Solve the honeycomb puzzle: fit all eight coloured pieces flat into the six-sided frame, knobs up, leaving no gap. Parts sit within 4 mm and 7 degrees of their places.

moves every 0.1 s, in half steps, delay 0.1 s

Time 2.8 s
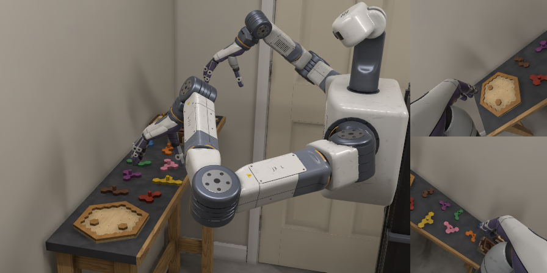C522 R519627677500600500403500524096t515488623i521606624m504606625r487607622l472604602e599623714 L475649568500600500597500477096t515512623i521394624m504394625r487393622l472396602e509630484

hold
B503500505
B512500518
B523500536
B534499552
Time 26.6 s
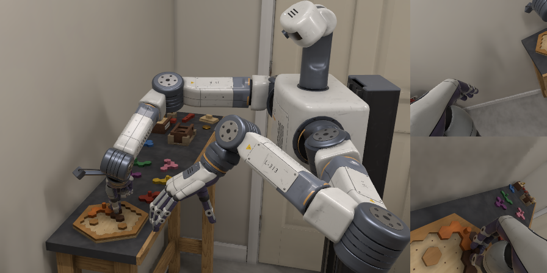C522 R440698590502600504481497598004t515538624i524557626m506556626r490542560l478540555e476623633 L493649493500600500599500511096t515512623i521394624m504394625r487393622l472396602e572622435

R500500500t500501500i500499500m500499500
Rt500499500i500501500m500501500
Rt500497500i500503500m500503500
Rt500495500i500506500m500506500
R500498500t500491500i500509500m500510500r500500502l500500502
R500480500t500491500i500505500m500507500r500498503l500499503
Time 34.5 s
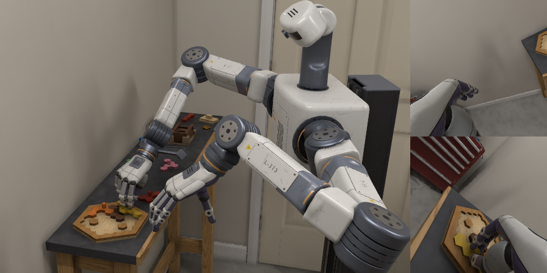C522 R450696594478597490458481411004t515537624i524555625m507557626r490541560l479541554e497614687 L493649493500600500599500511096t515512623i521394624m504394625r487393622l472396602e572622435

R494508495511500481500e472448450
R494508495511500481500e474454448
R495506496509500484500t500504499i499498500
R497504498506500492500
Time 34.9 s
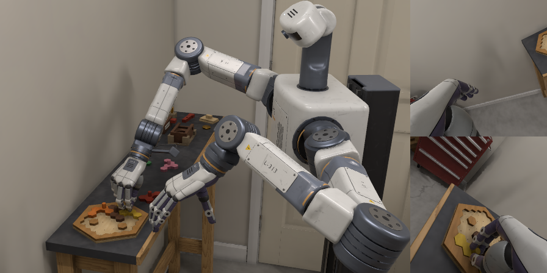C522 R449698593491600497456494410003t515538624i525555625m506557625r490541560l479541554e491605678 L493649493500600500599500511096t515512623i521394624m504394625r487393622l472396602e572622435

Rl500499500
hold
hold
R500500500t500502500i500499500m500498500
Rt499500500i500499500m500499500l500501500e501508506
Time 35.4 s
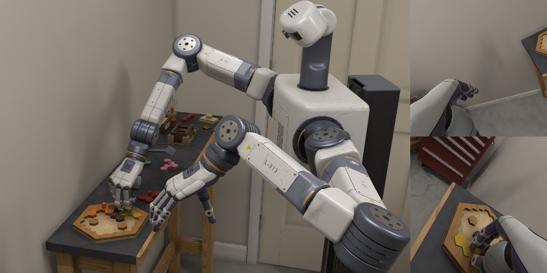C522 R449698593495600500456498410003t515537624i524554626m506556625r490541560l478540554e490602674 L493649493500600500599500511096t515512623i521394624m504394625r487393622l472396602e572622435

Rt500498500i500502500m500502500
R499500502t500496500i500504500m500505500
Rt500491499i501509499m500509499r500500502l500500501
R498496499t500494500i501514500m500509499l500500502
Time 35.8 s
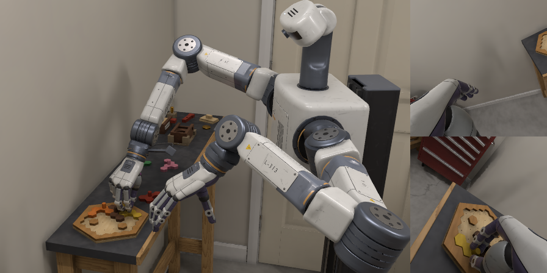C522 R449698593495600500456498410010t514534624i524556626m506560626r490541560l478541554e490603675 L493649493500600500599500511096t515512623i521394624m504394625r488393622l472396602e572622435

R498480499i499510500m500504500e508502513
R502462501i499503500r500500502l500500502e517504527
R507458515500502500500t501500500i499498500m501499500e524510538
R509464532498506499500r500500502l500500502e533516549
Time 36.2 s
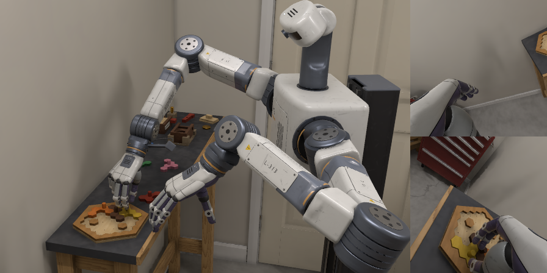C522 R449693593495600500456498410023t514529624i524567625m506566625r490541563l478541557e492604678 L493649493500600500599500511096t515512623i521394624m504394625r487393622l472396602e572622435

R517480557500512497500r500500502e549534568
R523494579500516497500e565540580
R529500596500518497500r500499502l501498502e580542584
R531500600498520499500e589538578
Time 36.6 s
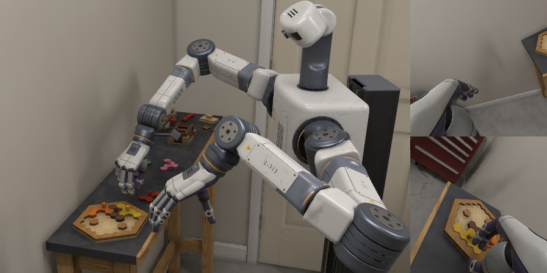C522 R452689606496600500448498415022t515529624i524565625m507565625r490541565l478541558e501609691 L493649493500600500599500511096t515512623i521394624m504394625r487393622l472396602e572622435

R533502604500520497500l501499500
R533500604501520498500l501500500
R531500603501520498500
R531500603500520497500
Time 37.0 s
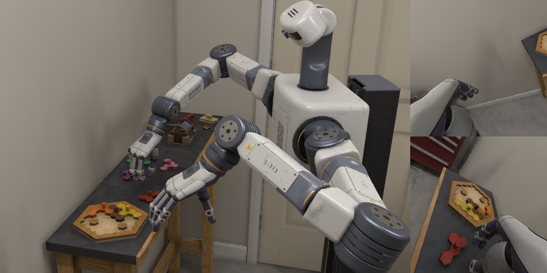C522 R459689628497600500436498423022t515529624i524565625m507565625r490540566l479539560e521616707 L493649493500600500599500511096t515512623i521394624m504394625r487393622l472396602e572622435

R533500604500520497500
R533500604500520497500
R532500605501520498500
R531500603501518498500
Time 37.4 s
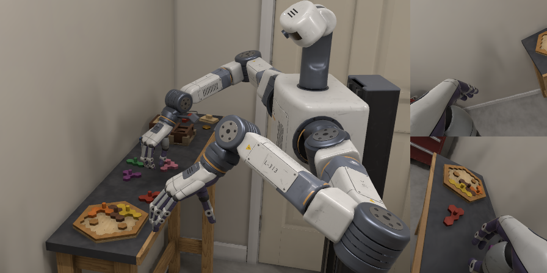C522 R465689650498600500426498433022t515529624i524565625m507565625r490540566l479539560e544623715 L493649493500600500599500511096t515512623i521394624m504394625r487393622l472396602e572622435

R531502603500520497500e595534503
R529506599500520497500e586532499
R524516582501516498500e561524495
R518526563501512498500e541514495
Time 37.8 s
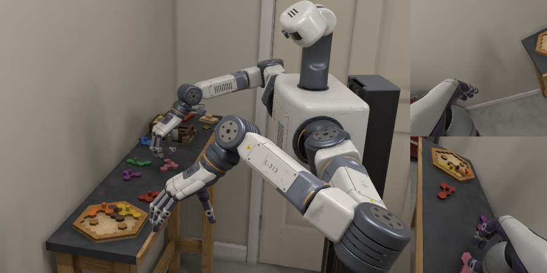C522 R471690671499600500417499444022t515529624i524565625m507565625r490540566l479539560e564629717 L493649493500600500599500511096t515512623i521394624m504394625r487393622l472396602e572622435

R510526537
R505522516501504498500
R502514504
R500504500500500500500
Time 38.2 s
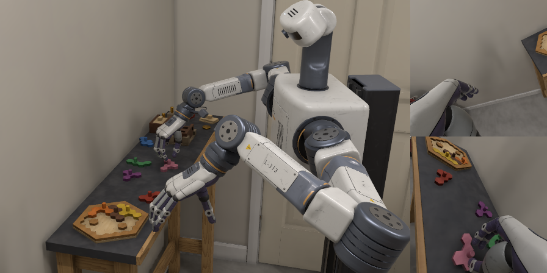C522 R474695678500600500414500448022t515529624i524565625m507565625r490540566l479539560e569631716 L493649493500600500599500511096t515512623i521394624m504394625r487393622l472396602e572622435

hold
R500500500
R500502500t500504500i500495500m500496500
R500514500
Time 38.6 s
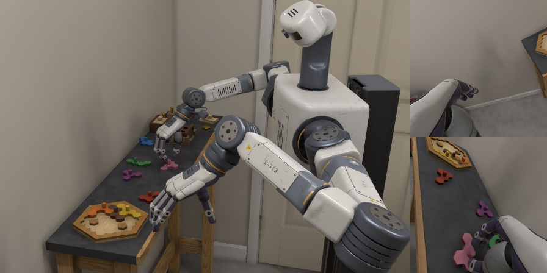C522 R474695678500600500415500448021t515529624i524565625m507565625r490540566l479539560e569631716 L493649493500600500599500511096t515512623i521394624m504394625r487393622l472396602e572622435

R499524502t500504500i500495500m500495500
R499522502t500504500i500494500m500495500
R500514500t500504500i500495500m500495500
Rt500504500i500494500m500495500
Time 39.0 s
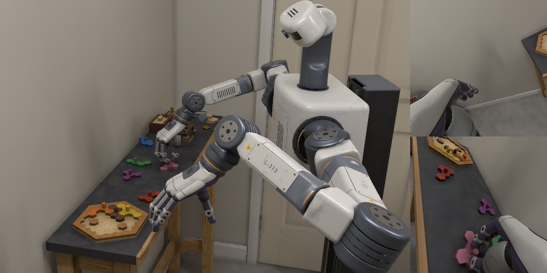C522 R473699678500600500415500448009t515534624i524558626m507559625r490540566l479539560e568630717 L493649493500600500599500511096t515512623i521394624m504394625r487393622l472396602e572622435

Rt500504500i500494500m500495500
R500500500t500501499i500498499m500499499
Rt500505498i499498498m499498498r500500498l500500498
Rt500506498i499500499r500500497l500500497
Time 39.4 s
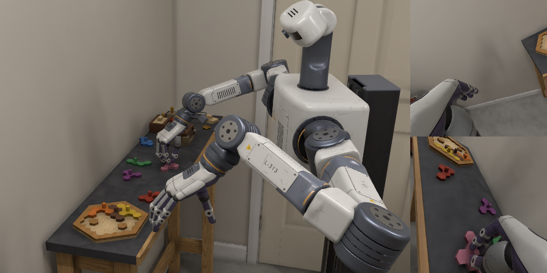C522 R473700678500600500415500448005t515535625i524554626m507556626r490540566l479539560e568630717 L493649493500600500599500511096t515512623i521394624m504394625r487393622l472396602e572622435

R500496500i499498500m500498500
R500470500r500500497l500500498
R500446497500502500500m500497499l500501498
R495440484502508501500r500501498
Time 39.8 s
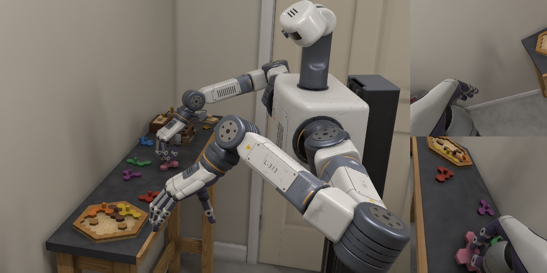C522 R473696678500600500414500448004t515536624i524555626m506557626r490540562l479539556e569630716 L493649493500600500599500511096t515512623i521394624m504394625r487393622l472396602e572622435

R488452466503518500500
R480474443504530498500e462492504
R473492425506540499500e434482506
R468498412506546502500
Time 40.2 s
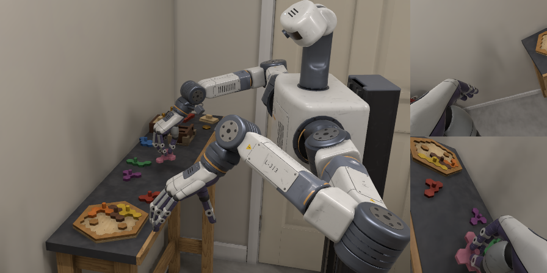C522 R471688669501600502407501462004t515536624i524554626m506556625r491541561l479540555e566630717 L493649493500600500599500511096t515512623i521394624m504394625r487393622l472396602e572622435

R466500408505550504500t500505499i499497499
R464500407505552504500r499501499l500500499
R463500395505558504500
R460500389506562505500
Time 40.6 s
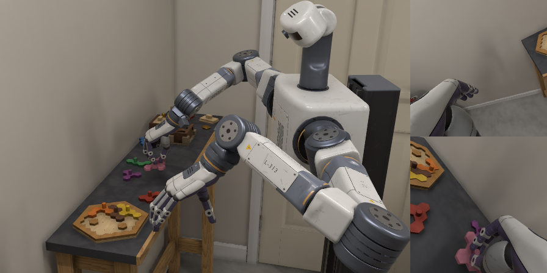C522 R464688650500600506400500497004t515536624i523554626m506556625r490541561l479540555e542622715 L493649493500600500599500511096t515512623i521394624m504394625r487393622l472396602e572622435

R457500384507564508500
R457500384507562508500
R459500383505562506500e341486338
R459500383507562508500e370492329
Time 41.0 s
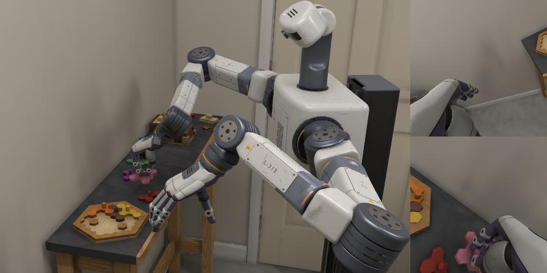C522 R456688627499599511409495541004t515536624i523554626m506556625r490542560l478540554e502616693 L493649493500600500599500511096t515512623i521394624m504394625r487393622l472396602e571622435

R459498383507562508500e397494320
R462500383507562508500e425480313
R459498383507562510500e447482312
R460500386507560510500
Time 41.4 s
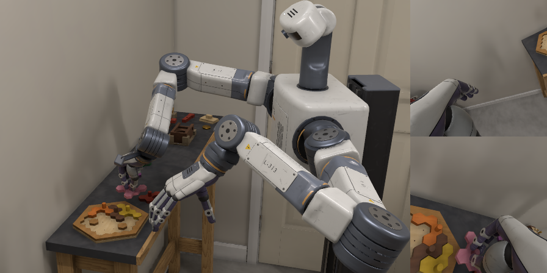C522 R448688603500599516436487576004t515536624i523554626m506556625r490542560l478540554e480613656 L493649493500600500599500511096t515512623i521394624m504394625r488393622l472396602e572622435

R464504391506554509500
R469508410506546509500
R478508436503534510500
R487506463501520506500
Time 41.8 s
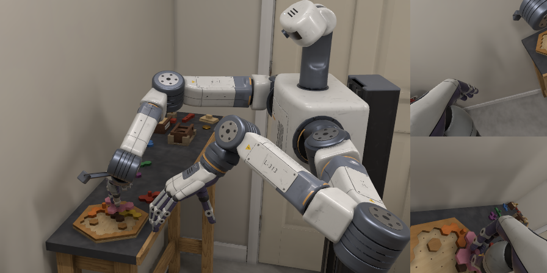C522 R441689582500598521469480593004t515536624i523554626m506556625r490542560l478540554e476619623 L493649493500600500599500511096t515512623i521394624m504394625r488393622l472396602e572622435

R493502485500508503500
hold
R499500502
R500500500499500502500
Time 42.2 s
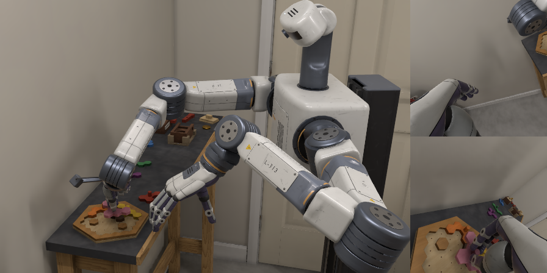C522 R440689579500598521476479595004t515536624i523554626m506556625r490542560l478540554e477622616 L493649493500600500599500511096t515512623i521394624m504394625r487393622l472396602e572622435

hold
hold
R497504500503492502500
R497510500506486505500
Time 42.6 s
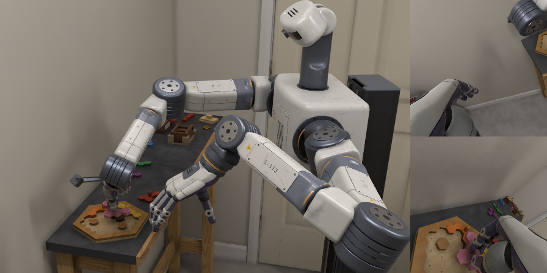C522 R440689579499598521475479595004t515536624i523554626m506556625r490542560l478540554e477622616 L493649493500600500599500511096t515512623i521394624m504394625r487393622l472396602e572622435

R500522500505488504500
R500530500
R500526500
R500518500
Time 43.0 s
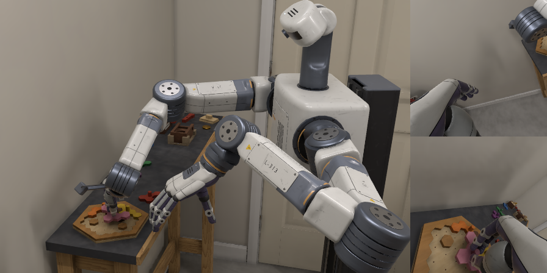C522 R439694579495597523470476592004t515536624i523554626m506556625r490542560l478540554e478624615 L493649493500600500599500511096t515512623i521394624m504394625r487393622l472396602e572622435

R501508496
R500504493
R500504497493500500500
R499508504486500499500
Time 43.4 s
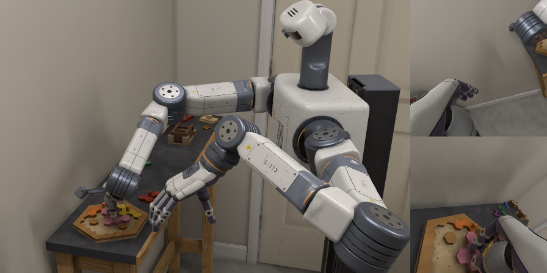C522 R440696578495597523470476592004t515536624i523554626m506556625r490542560l478540554e478625614 L493649493500600500599500511096t515512623i521394624m504394625r487393622l472396602e572622435

R500510507480500500500
R501508508477500501500
R501508508478500499500
R500506507481500499500
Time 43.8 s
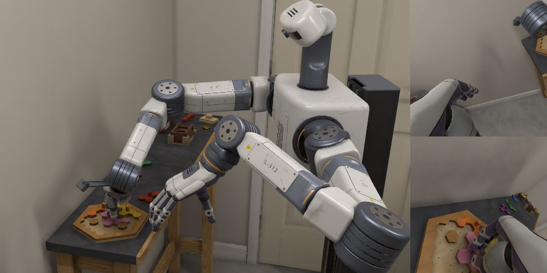C522 R439697579495600509470490595004t515536624i523554626m506557625r490542560l478540554e477625622 L493649493500600500599500511096t515512623i521394624m504394625r487393622l472396602e572622435

hold
R499502502
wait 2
Rt500502499i500499499m500499499
R500500500t500499500i500501500m500499500
Rt500498500i500502500m500502500
Rt500496500i500504500m500505500
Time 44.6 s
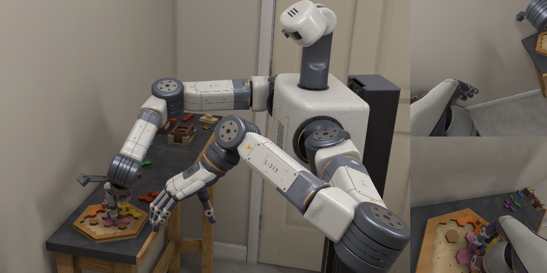C522 R439698579496600503470496595006t515535624i524555626m506557625r490542560l478540554e476626627 L493649493500600500599500511096t515512623i521394624m504394625r487393622l472396602e572622435

Rt500491500i501511500m500510500r500500501l500500501
R500496500t500494500i500510500m500508500r500500502l500499502
R500480500t500497500i500506500m500504500l500499504
R500462503r500500502l501499503
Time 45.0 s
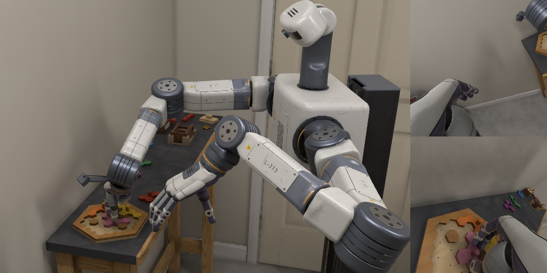C522 R439697579496600503470496595023t515528624i524565626m506566625r490541562l478540556e476625627 L493649493500600500599500511096t515512623i521394624m504394625r487393622l472396602e572622435

R507458515r500500502
R517466530r500500502l501500502
R531480553498500499500r500500502e502470558
R543492574497502498500e506448569
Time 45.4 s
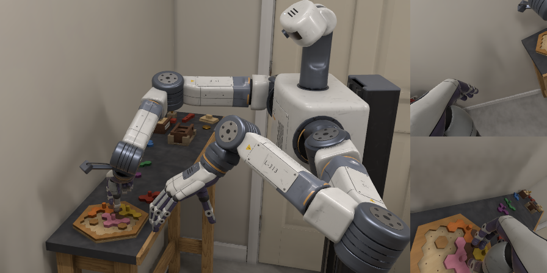C522 R442690583496600503469496595023t515528624i524566626m506566625r490541564l479539559e476621631 L493649493500600500599500511096t515512623i521394624m504394625r487393622l472396602e572622435

R553500589498502496500r500499501e513440579
R559500596499502494500e519460589
R558500597r500499501e524480595
R554504592498504496500e527494592
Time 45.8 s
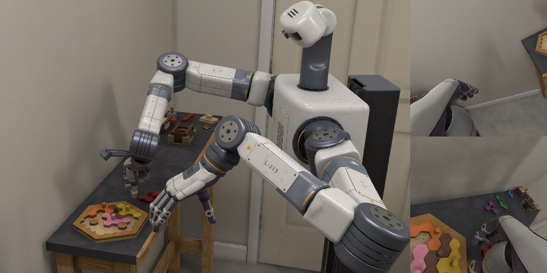C522 R453689602498600501470498595023t515528624i524566626m506566625r490541565l479539560e478611648 L493649493500600500599500511096t515512623i521394624m504394625r487393622l472396602e572622435

R546516579e526500576
R535526561500502497500
R521528535
R509522514
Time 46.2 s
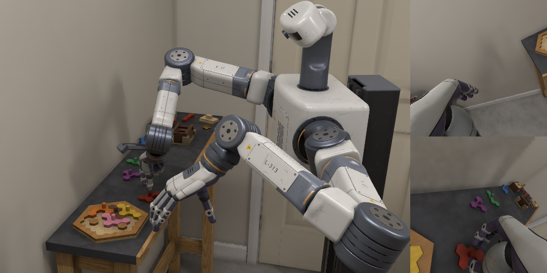C522 R461693617500600500472500596023t515528624i524566626m506566625r490540566l479539560e483611665 L493649493500600500599500511096t515512623i521394624m504394625r487393622l472396602e572623435

R503512502
R500504500
hold
hold
R500514500t500505500i500494500m500496500
